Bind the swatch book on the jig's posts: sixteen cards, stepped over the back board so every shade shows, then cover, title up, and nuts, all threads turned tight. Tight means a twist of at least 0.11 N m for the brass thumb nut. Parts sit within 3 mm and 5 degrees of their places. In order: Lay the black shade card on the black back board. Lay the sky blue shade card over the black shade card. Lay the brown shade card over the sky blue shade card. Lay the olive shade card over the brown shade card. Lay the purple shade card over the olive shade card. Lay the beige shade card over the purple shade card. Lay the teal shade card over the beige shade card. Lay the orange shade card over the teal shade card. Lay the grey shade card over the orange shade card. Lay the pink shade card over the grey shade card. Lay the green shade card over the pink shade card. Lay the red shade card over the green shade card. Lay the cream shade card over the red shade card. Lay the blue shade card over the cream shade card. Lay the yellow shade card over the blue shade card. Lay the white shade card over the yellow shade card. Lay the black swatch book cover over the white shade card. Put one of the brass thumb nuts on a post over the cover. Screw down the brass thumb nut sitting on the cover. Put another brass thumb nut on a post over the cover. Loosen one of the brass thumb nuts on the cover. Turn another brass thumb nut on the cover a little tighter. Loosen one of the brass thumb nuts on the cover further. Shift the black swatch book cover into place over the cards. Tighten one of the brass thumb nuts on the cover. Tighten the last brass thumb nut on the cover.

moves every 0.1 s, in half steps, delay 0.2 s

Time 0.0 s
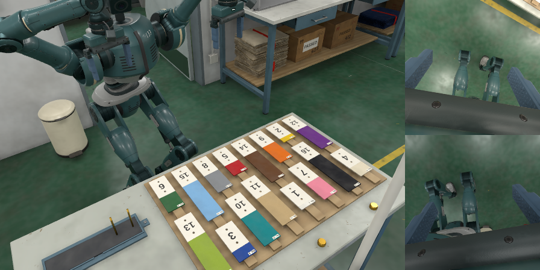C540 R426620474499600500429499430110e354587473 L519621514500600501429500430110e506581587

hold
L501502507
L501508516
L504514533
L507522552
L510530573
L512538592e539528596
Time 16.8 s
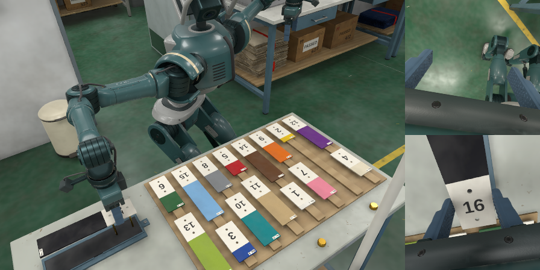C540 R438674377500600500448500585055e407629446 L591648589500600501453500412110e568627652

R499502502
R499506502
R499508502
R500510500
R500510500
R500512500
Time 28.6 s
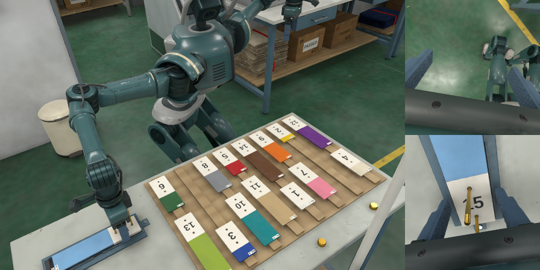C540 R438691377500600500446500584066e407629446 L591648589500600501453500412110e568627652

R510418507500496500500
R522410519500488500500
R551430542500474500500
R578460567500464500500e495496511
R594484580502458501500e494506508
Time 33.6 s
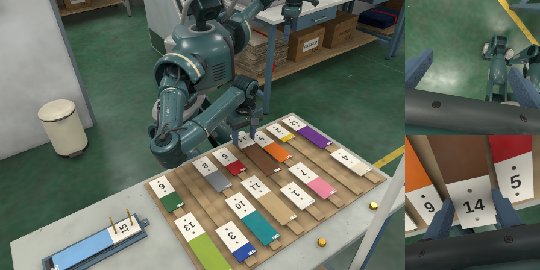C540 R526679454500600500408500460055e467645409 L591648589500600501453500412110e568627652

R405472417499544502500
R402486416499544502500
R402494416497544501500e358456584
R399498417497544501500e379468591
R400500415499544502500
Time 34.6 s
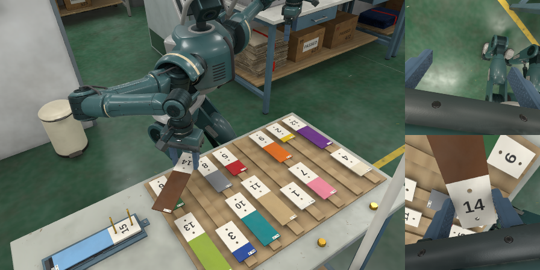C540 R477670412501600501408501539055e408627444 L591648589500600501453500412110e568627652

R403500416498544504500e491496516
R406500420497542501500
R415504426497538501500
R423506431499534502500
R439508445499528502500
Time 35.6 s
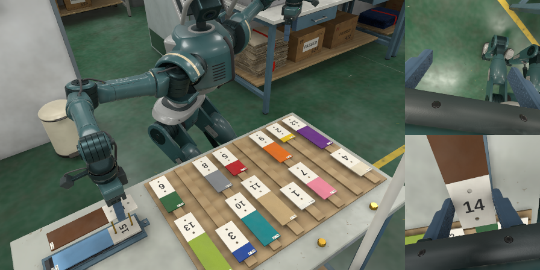C540 R438673378500600501446500584055e408626446 L591648589500600501453500412110e568627652

Re500500500
hold
hold
hold
hold
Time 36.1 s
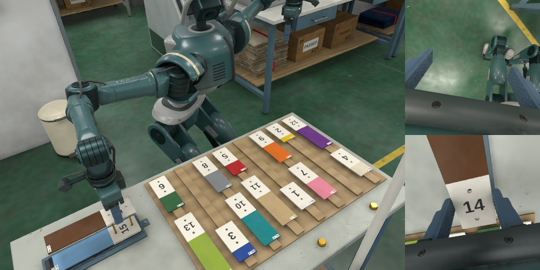C540 R437674377500600500446500584055e408627446 L591648589500600501453500412110e568627652

hold
R503500499
hold
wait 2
R500502500500502500500
R499506502
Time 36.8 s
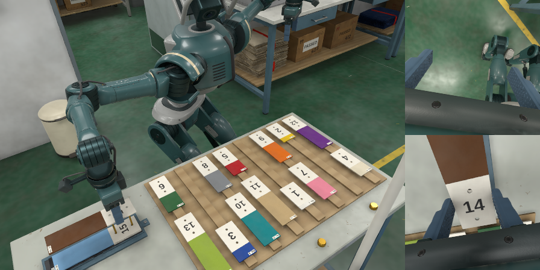C540 R438674377500600500446500584055e408627446 L591648589500600501453500412110e568627652

R499508502
R499510502
R500512500
R500512500
R500510500
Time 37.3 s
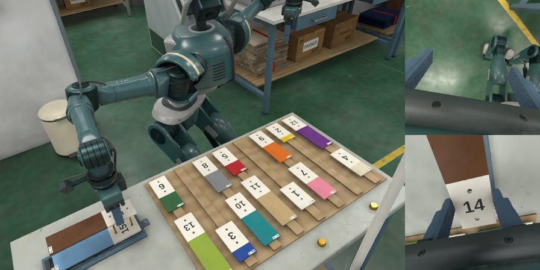C540 R438676377500600500447500585055e407627446 L591648589500600501453500412110e568627652

R500506500
hold
hold
R500502500
R500512500
R498524499
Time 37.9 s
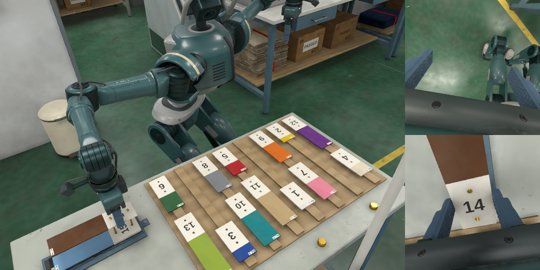C540 R438677377500600500447500585055e407627446 L591648589500600501453500412110e568627652

R498550499
R497576501
R498568499
R497538501
R500520500
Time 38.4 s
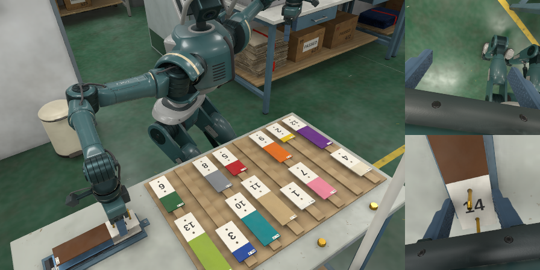C540 R437689377500600501447499585055e407628446 L591648589500600501453501412110e568627652

R500510500500500500511
R500502500
hold
hold
R500498500
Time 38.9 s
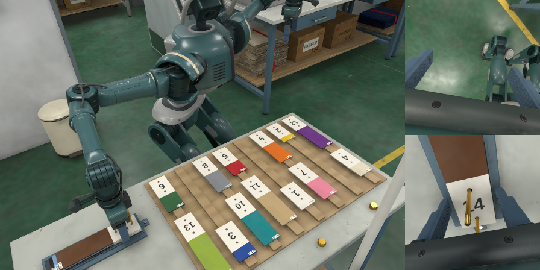C540 R437692377500600500447500585066e407629446 L591648589500600501453500412110e568627652

R500490500
R500476500e498500504
R500456500e498500504
R503438499500498500500e498496504
R512422499500490500500
R524420500500478500500
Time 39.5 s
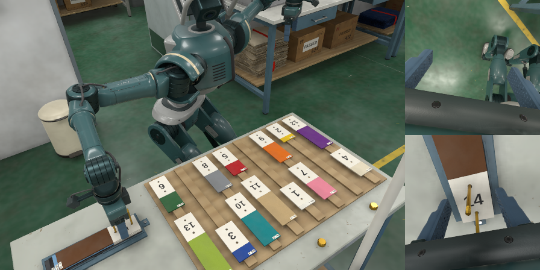C540 R437685377500600500447500585066e407628446 L591648589500600501453500412110e568627652

R548440501502462501500
R565466500502446501500
R576488501500438500500e524508465
R576500501500440500500e523514467
R578504501500440500500
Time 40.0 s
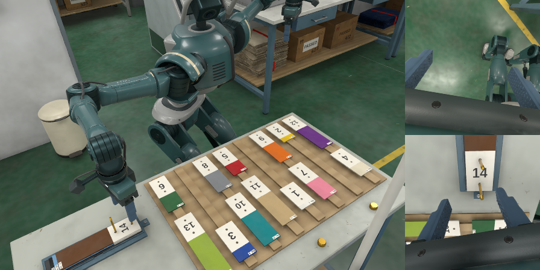C540 R448670377500600500422500563066e411627441 L591648589500600501453500412110e568627652

R576506501502440501500
R574512500502440501500
R574516500501440498500
R572524501501440498500
R567530501500440500500
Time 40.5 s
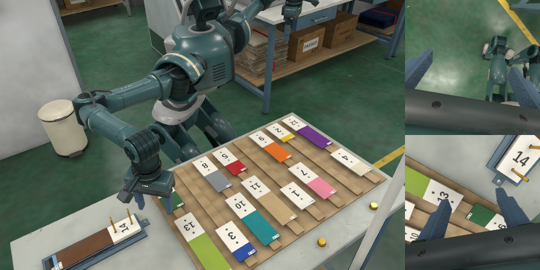C540 R466671378499600500402499517066e417629433 L591648589500600501453500412110e568627652

R556540501500444500500
R541544501500452500500
R526542500500460500500
R515538500500466500500
R508532501500474500500
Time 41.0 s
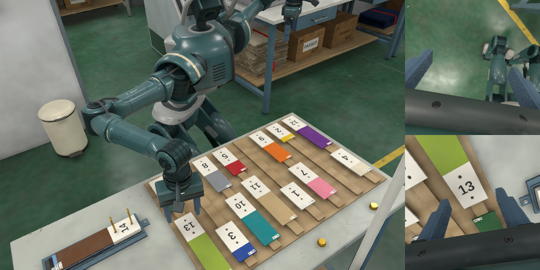C540 R483681378500600500407500462066e425632425 L591648589500600501453500412110e568627652

R502526501500484500500
R500514500500492500500
hold
hold
hold
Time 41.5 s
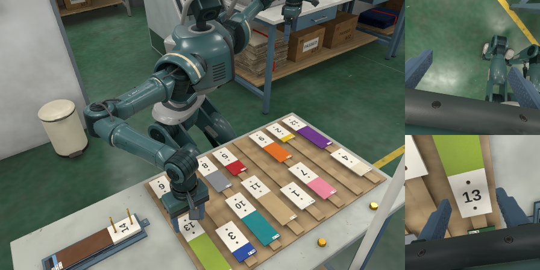C540 R485688378500600500415500447066e426632425 L591648589500600501453500412110e568627652

hold
R503512499
R505526498
R505530498
R503526499
R500518500
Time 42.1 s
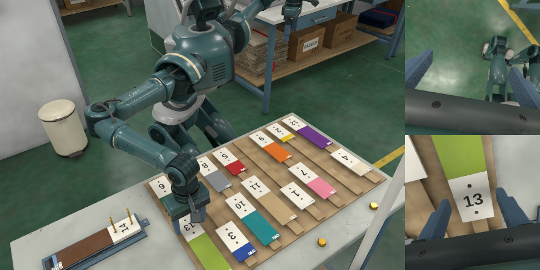C540 R486692378500600500415500447066e426632424 L591648589500600501453500412110e568627652

R500508500500500500460
R500502500500500500460
R500502500500500500460
R500500500500500500490
R500500500500500500490
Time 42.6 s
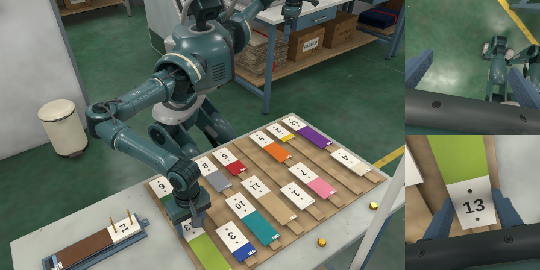C540 R486694378500600500415500447055e427632424 L591648589500600501453500412110e568627652

R500502500500500500490
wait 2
R499500502
R499490502
R500478500500502500500e497506501
R498464499500514500500e497506501
R496454498500526500500e497500503
R489444500500538500500e493498506
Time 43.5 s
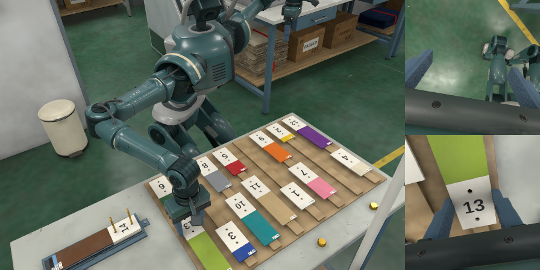C540 R486691378500600500414500449055e426633424 L591648589500600501453500412110e568627652

R480438500500548500500e490498509
R463436499498556499500e483492514
R450444500498558499500e476494520
R435454500500560500500e467492529
R426468498500560500500
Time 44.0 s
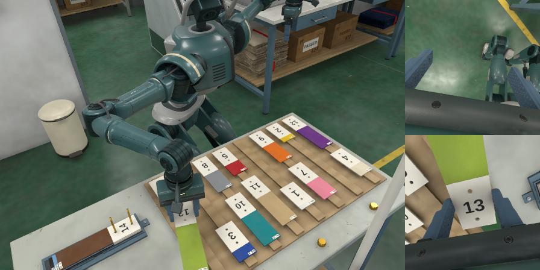C540 R479676378500600500401500487055e422632428 L591648589500600501453500412110e568627652

R422482499500560500500
R421490500500560500500
R418496499500560500500
R419500500498558499500
R426504500498556499500e474496534
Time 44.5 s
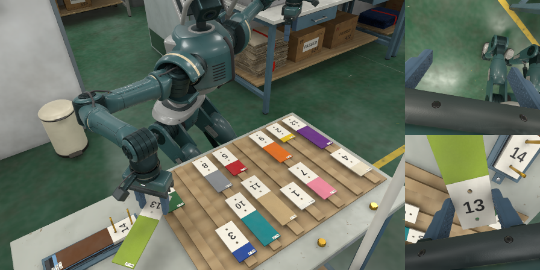C540 R462670378500600500407500537055e415629435 L591648589500600501453500412110e568627652

R433504499499550502500
R444508499499542502500
R454510500500534500500
R465512500500526500500
R474514500500516500500
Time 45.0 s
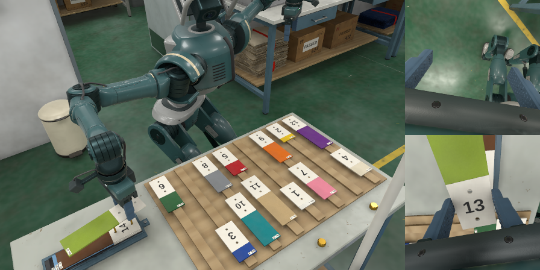C540 R442671377500600500438500578055e409627444 L591648589500600501453500412110e568627652

R487512501499508502500
hold
hold
hold
R500500500
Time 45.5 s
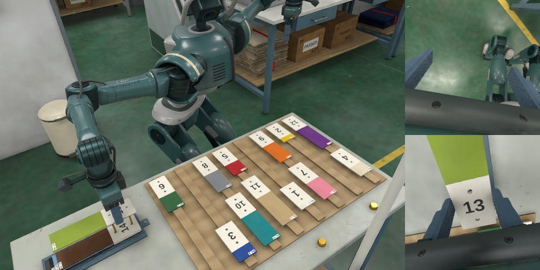C540 R437674377500600500447500585055e408626446 L591648589500600501453500412110e568627652

R498504499
R498508499
R500510500
R500512500
R500512500
R500510500
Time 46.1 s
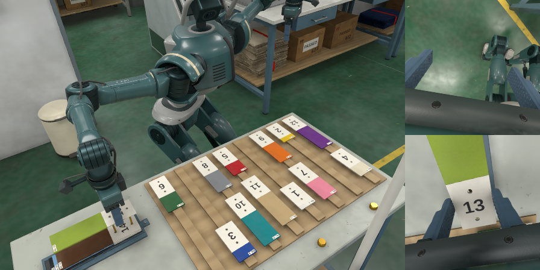C540 R437676377499600500446500584055e408627446 L591648589500600501453500412110e568627652

R500506500
hold
hold
R500502500
R500510500
R500524500
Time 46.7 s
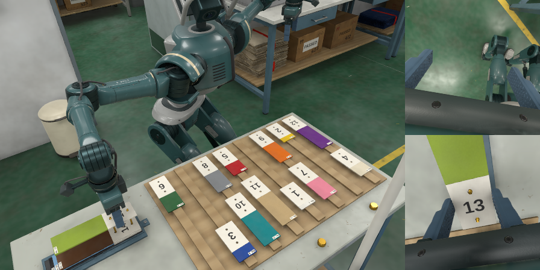C540 R437677377499600500446500584055e407627446 L591648589500600501453500412110e568627652

R500542500e498512499
R500556500e497514501
R500552500e498514499
R500538500
R500522500
